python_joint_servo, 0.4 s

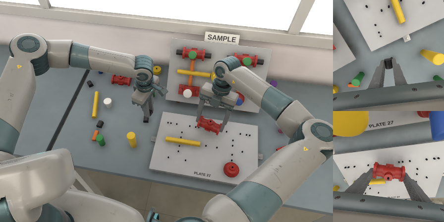R joints 82 46 -86 96 -82 94 -113, 572 -270 81, -25 9 -97, -29 -96 -1, 90. L joints 98 12 -110 93 97 -72 -28, 594 -13 70, 0 0 -100, -96 29 0, 22. Torso joints 722. Base. Camera 14 -218 964, 55 12 -83, 18 -98 -2
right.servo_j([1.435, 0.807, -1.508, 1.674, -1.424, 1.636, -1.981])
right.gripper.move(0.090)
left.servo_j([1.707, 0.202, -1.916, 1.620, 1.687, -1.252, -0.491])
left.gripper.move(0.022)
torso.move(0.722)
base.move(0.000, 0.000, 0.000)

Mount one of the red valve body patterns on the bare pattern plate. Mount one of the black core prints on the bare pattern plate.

right.servo_j([1.432, 0.901, -1.522, 1.589, -1.480, 1.700, -2.406])
right.gripper.move(0.079)
left.servo_j([1.679, 0.027, -1.901, 1.486, 1.702, -1.258, -0.187])
left.gripper.move(0.000)
